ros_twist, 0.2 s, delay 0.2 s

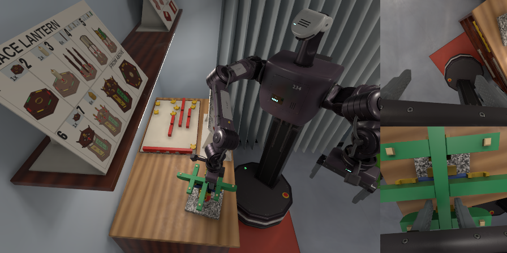R 580 -54 985, 0 0 -100, -88 -48 0, 36. L 458 306 1233, 0 1 -100, 0 -100 -1, 110. Base. Camera 981 235 1806, -50 -52 -69, -70 71 -3

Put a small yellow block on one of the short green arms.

right_twist: {linear: {x: 0.004, y: -0.004, z: -0.005}, angular: {x: 0.00, y: 0.00, z: 0.00}}
right_gripper: {position: 0.036}
left_twist: {linear: {x: 0.000, y: 0.000, z: 0.000}, angular: {x: 0.00, y: 0.00, z: 0.00}}
left_gripper: {position: 0.110}
cmd_vel: {linear: {x: 0.000, y: 0.000}, angular: {z: 0.00}}
